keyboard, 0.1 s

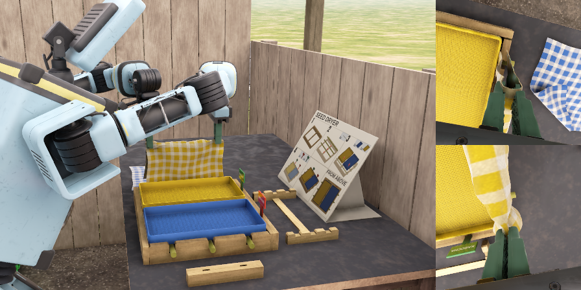R 2 403 1460, 0 100 5, -24 -5 97, 2. L -219 404 1410, -1 100 5, -24 -5 97, 10. Base. Camera 600, 0 28 96, 100 -1 0

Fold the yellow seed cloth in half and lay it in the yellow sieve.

R> d2 f8 s10 i1 x1 L> d2 f8 s9 i1 x5
